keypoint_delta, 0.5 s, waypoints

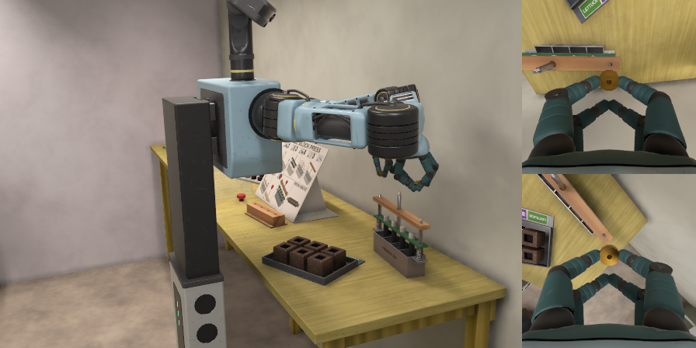R 381 347 1220, 21 97 7, 88 -16 -46, 20, tips 19 -17 130, 19 19 131, -19 5 126, -19 -6 126. L 371 375 1487, 0 100 1, -23 -1 97, 19, tips 18 18 130, 19 -18 130, -19 -5 126, -19 6 126. Base. Camera 622, -1 24 97, 100 4 0

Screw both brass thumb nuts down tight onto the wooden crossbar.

R544502514472501463450511514t500514495i500474488m500490494r500511494 L500500500503500486497500514t500485494i500523490m500510495r500490495 B500500500
